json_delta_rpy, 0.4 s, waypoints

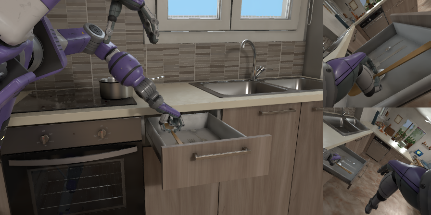R 353 43 460, 0 0 -100, 100 0 0, 96, tips 15 -12 123, 21 106 124, 4 106 125, -13 107 122. L 549 354 74, 0 0 -100, -100 -1 0, 4, tips 18 -34 106, 18 -61 108, 6 -45 63, -10 -43 56. Camera 268 -642 456, 23 94 -25, 97 -24 -2

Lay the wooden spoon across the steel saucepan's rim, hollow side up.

{"right": {"position": {"x": -0.2, "y": 0.0, "z": 0.1}, "rotation": {"roll": 0.0, "pitch": -0.1, "yaw": 0.0}}, "left": {"position": {"x": -14.3, "y": 4.0, "z": 157.1}, "rotation": {"roll": -0.3, "pitch": 0.3, "yaw": 1.4}, "grip": 0.00, "thumb": {"thumb_x": 0.6, "thumb_y": -7.3, "thumb_z": -3.5}, "index": {"index_x": 1.4, "index_y": 8.8, "index_z": -4.6}, "middle": {"middle_x": 0.0, "middle_y": 0.7, "middle_z": 0.2}, "ring": {"ring_x": 0.0, "ring_y": 0.0, "ring_z": -0.1}}}
